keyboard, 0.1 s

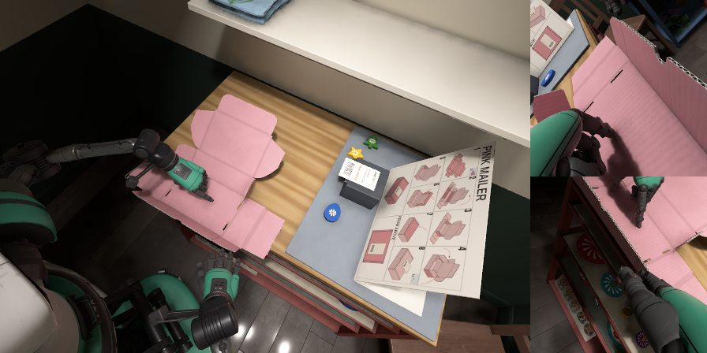R -86 733 78, -9 98 -17, 1 17 99, 30, tips 55 104 74, 27 143 97, 5 154 102, -18 145 98, -40 124 85. L -176 777 388, 8 98 15, -87 0 50, 72, tips 16 13 122, 15 -106 124, 6 -44 74, -10 -40 66, -21 -39 60. Base. Camera 1640, 5 87 50, 100 -6 0

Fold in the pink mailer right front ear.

R> f9 x1 L> x14
